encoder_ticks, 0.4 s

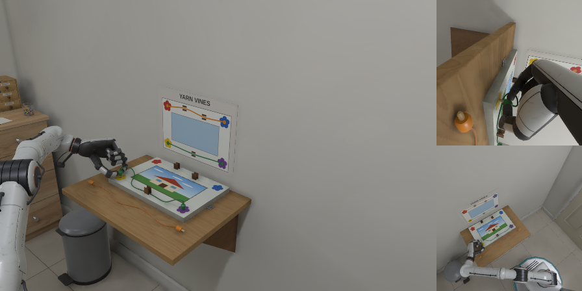R joints -50 47 56 -102 107 -1, 663 335 45, 9 -86 -50, 100 9 4, 2, tips 26 48 154, 26 80 156, 9 63 92, -14 60 82, -31 58 74. Torso joints 237. Base. Camera -66 -666 690, 75 54 -39, 60 -80 4
1479,2578,2681,889,3267,2042,2,26,48,154,26,80,156,9,63,92,-14,60,82,-31,58,74,237,0,0,2048

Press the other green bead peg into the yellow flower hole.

1477,2584,2675,889,3269,2040,0,26,51,153,26,77,155,9,63,92,-15,60,82,-30,58,74,237,0,0,2048
